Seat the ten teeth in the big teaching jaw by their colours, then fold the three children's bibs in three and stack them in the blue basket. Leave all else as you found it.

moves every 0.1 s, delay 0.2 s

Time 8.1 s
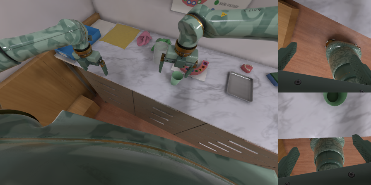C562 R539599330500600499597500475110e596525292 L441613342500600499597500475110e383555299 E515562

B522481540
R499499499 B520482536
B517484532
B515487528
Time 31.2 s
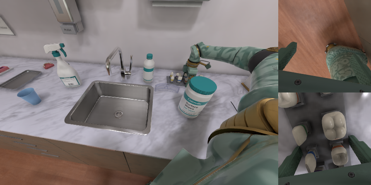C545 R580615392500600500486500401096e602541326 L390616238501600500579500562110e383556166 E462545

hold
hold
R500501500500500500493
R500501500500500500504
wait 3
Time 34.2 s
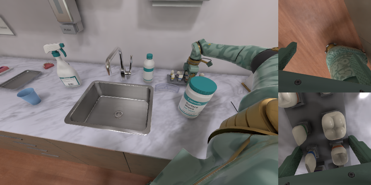C545 R580611392500600500487500401095e603541324 L390616237501600500579500562110e383556166 E462545

R500476498
R499472497
R499470497
R499470496
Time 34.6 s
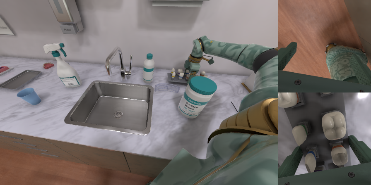C545 R580604391500600500487500401095e604540323 L390616237501600500579500562110e383556166 E462545

R499470495
R498471494
R496471492
R494472489
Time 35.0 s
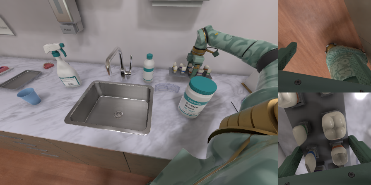C545 R580594390500600500487500401095e606540322 L390616237501600500579500562110e383556166 E462545

R493474486
R493475485
R492477483
R491478482
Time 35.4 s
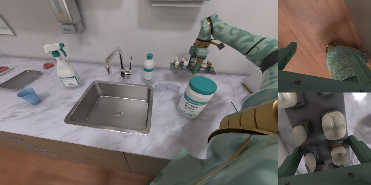C545 R578582385500600500487500401095e608539320 L390616237501600500579500562110e383556166 E462545

R490479481
R489479480
R489480480
R488481479
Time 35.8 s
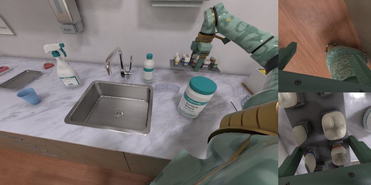C545 R574574378500600500487500401095e610539318 L390616237501600500579500562110e383556166 E462545

R487483479
R485486479
R483489479
R482492478
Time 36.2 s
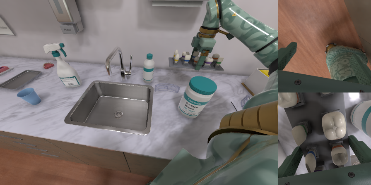C545 R569567369500600500486500401095e611539317 L390616237501600500579500562110e383556166 E462545

R481494478
R481496478
R481497479
R480497479
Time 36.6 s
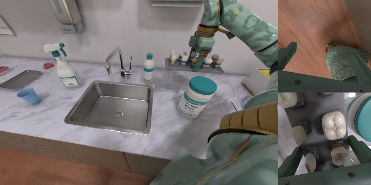C545 R561565360500600500486500401095e611539316 L390616237501600500579500562110e383556166 E462545

R480497479
R480498479
R480498480
R480498480
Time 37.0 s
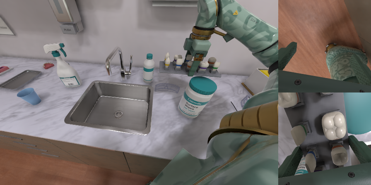C545 R553564352500600500486500401095e610538318 L390616237501600500579500562110e383556166 E462545

R479498480
R478498481500500501500
R478499482
R478500483e490491509
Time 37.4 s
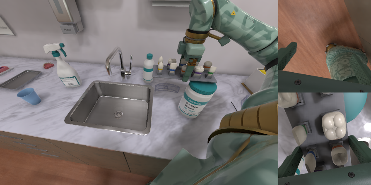C545 R544565343500600500486500401095e607537321 L390616237501600500579500562110e383556166 E462545

R476502484e488489511 Le500498500
R476502485e486490511
R475503488e484490512
R474503489
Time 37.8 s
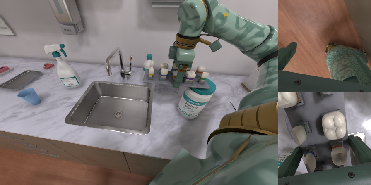C545 R536566338500600500486500401095e603535324 L390617238501600500579500562110e383556166 E462545

R474503489
R475503489
R474505490
R474505490
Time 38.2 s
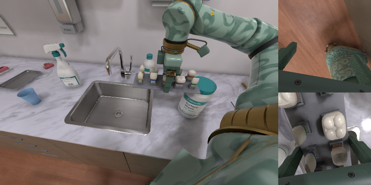C545 R524568332501600500486501401095e593529332 L390616238501600500579500562110e383556166 E462545

R478504492
R485502494
R492499496
hold
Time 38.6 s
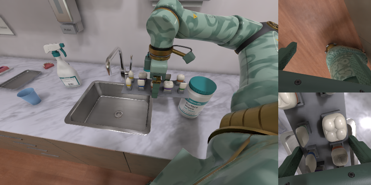C545 R515571329500600500486500401095e586527335 L390617237501600500579500562110e383556166 E462545

hold
hold
hold
hold
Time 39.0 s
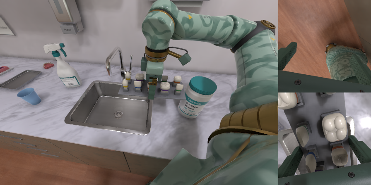C545 R513571328500600500486500401095e584527336 L390617238501600500579500562110e383556166 E462545

B501501500
B501502500
B502503500
B503504499
B505505499
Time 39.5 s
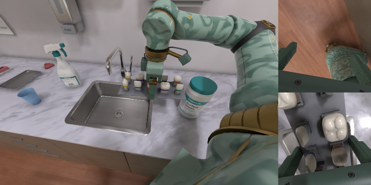C545 R513571328500600500486500401095e584527336 L390617237501600500579500562110e383556166 E462545

B505507499
B506508499
R500497499 B507510498
B508511498
